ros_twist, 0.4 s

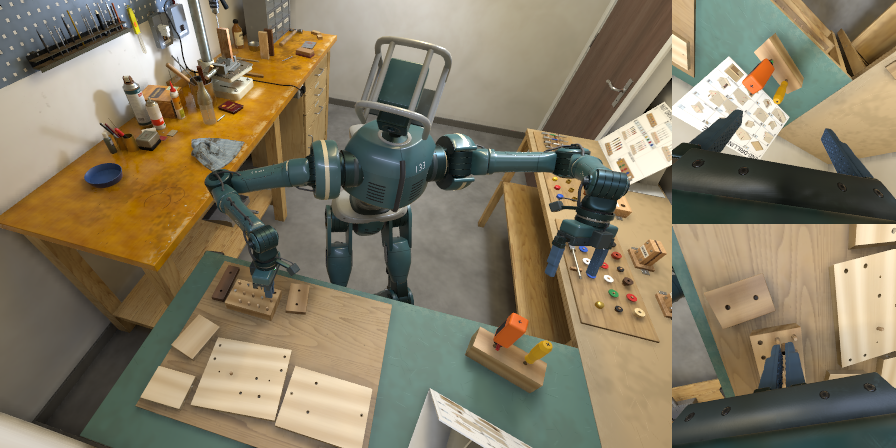R 316 -406 109, 16 -3 -99, 93 -32 16, 6. L 497 319 355, 44 -13 -89, 3 99 -13, 110. Base. Camera 842 -337 978, -66 14 -74, 16 99 5

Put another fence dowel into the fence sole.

right_twist: {linear: {x: 0.139, y: -0.053, z: 0.058}, angular: {x: -0.48, y: -0.80, z: 0.56}}
right_gripper: {position: 0.000}
left_twist: {linear: {x: 0.000, y: 0.000, z: 0.000}, angular: {x: 0.00, y: 0.00, z: 0.00}}
left_gripper: {position: 0.110}
cmd_vel: {linear: {x: 0.000, y: 0.000}, angular: {z: 0.000}}
